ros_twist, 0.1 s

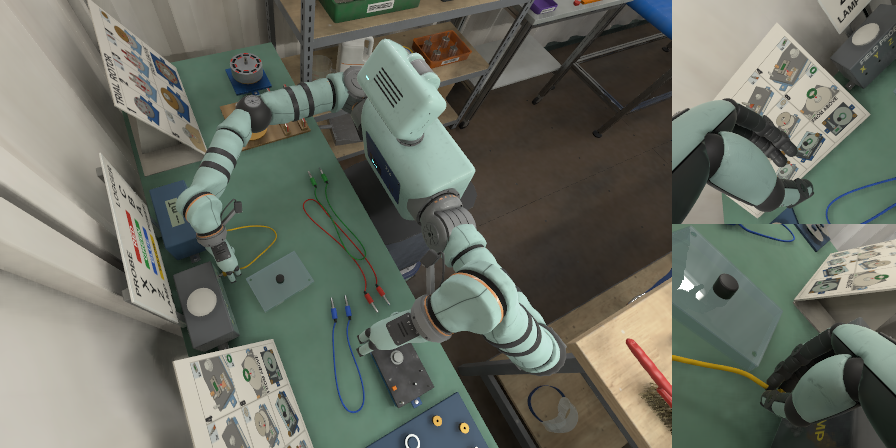R 600 85 45, 0 0 -100, 0 100 0, 4, tips 14 32 103, 18 47 104, 4 51 106. L 405 385 291, 0 0 -100, -100 0 0, 23, tips 13 -21 105, 18 -57 105, 4 -57 105. Base. Camera 551 390 859, -27 -35 -90, -90 43 10

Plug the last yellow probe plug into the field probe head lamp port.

right_twist: {linear: {x: 0.031, y: 0.003, z: -0.001}, angular: {x: 0.00, y: 0.00, z: 0.00}}
right_gripper: {position: 0.000}
right_thumb: {thumb_x: 0.000, thumb_y: -0.014, thumb_z: 0.005}
right_index: {index_x: 0.002, index_y: 0.010, index_z: 0.001}
right_middle: {middle_x: 0.000, middle_y: 0.000, middle_z: 0.000}
left_twist: {linear: {x: 0.000, y: 0.000, z: 0.000}, angular: {x: 0.00, y: 0.00, z: 0.00}}
left_gripper: {position: 0.023}
left_thumb: {thumb_x: 0.000, thumb_y: 0.000, thumb_z: 0.000}
left_index: {index_x: 0.000, index_y: 0.000, index_z: 0.000}
left_middle: {middle_x: 0.000, middle_y: 0.000, middle_z: 0.000}
cmd_vel: {linear: {x: 0.000, y: 0.000}, angular: {z: 0.00}}
